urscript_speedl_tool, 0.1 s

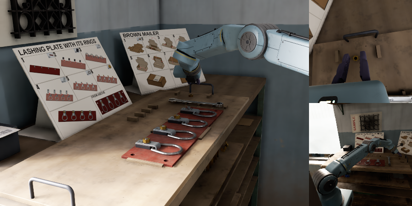R 167 289 1379, 28 68 68, 93 -2 -37, 26. Base. Camera 1187, 0 26 96, 100 2 0

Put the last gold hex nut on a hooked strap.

speedl(in_tool([-0.039, -0.012, 0.058, 0.17, 0.17, -0.14]), a=5)
rq_move(163)
set_base([0.000, 0.000, 0.00])
